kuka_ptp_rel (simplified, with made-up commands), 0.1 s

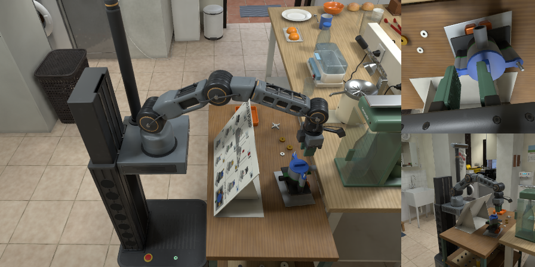R joints 13 51 53 0 74 -18, 650 -130 1078, 1 0 -100, 9 -100 0, 26. Torso joints 585. Base. Camera 301 -969 1964, -4 72 -69, 100 2 -4

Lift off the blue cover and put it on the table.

PTP_REL {A1 1.03, A2 -1.26, A3 2.71, A4 0.14, A5 -1.54, A6 -1.60}
